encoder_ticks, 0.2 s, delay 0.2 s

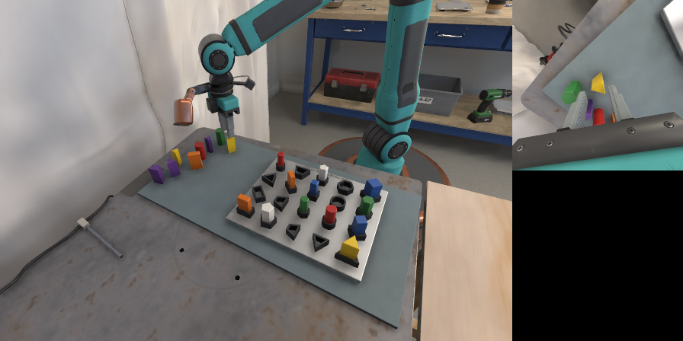R joints 38 4 110 0 65 -17, 546 -374 819, 0 0 -100, 36 93 0, 36. Camera 1021 135 1244, -58 -49 -65, -61 79 -6
2476,2098,3298,2047,2792,1859,36

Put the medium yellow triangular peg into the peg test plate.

2475,2111,3328,2047,2750,1860,36
